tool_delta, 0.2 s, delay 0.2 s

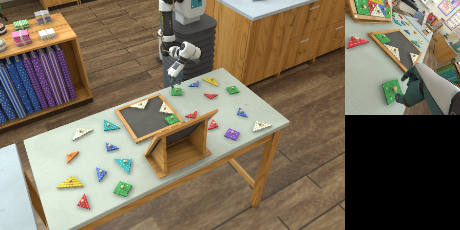R -4 1121 1487, 0 100 0, -74 0 -67, 23, tips 15 21 125, 15 73 125, 7 44 74, -10 40 66, -21 39 60. Base. Camera 1182, -2 68 74, 100 2 0

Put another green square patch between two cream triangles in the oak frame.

R500500524500500500491t500507500i500495500m500500500r500500500l500500500 B500500500
